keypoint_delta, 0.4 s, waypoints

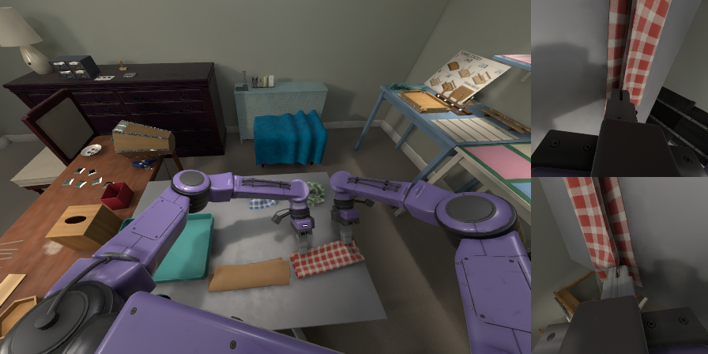R 298 641 260, 11 74 -67, -12 68 73, 3. L 133 641 223, 11 74 -67, 12 -68 -73, 2. Base. Camera 669, 0 75 66, 100 0 0

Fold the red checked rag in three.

R500504500500499499499504506 L500504501502490489499510511 B500500500
